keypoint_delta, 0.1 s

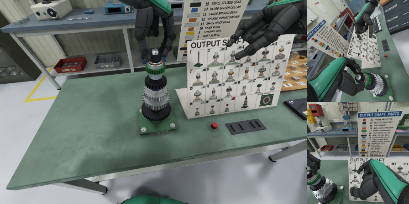R 200 132 290, -61 79 7, 10 0 99, 32, tips 16 15 125, 15 79 126, 6 44 74, -10 40 66, -21 39 60. L 1 134 279, -1 100 -1, -80 -1 -60, 33, tips 17 -24 124, 25 -71 125, 5 -72 125, -10 -40 63, -21 -39 56. Base. Camera 431, -2 75 66, 100 3 0

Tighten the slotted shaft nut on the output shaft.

R500500500501500505500500496t500500500i500500500m500500500r500500500l500501499 L501499500525501488476500513t498496500i499503500m501505500r500499503l500500503 B500500500
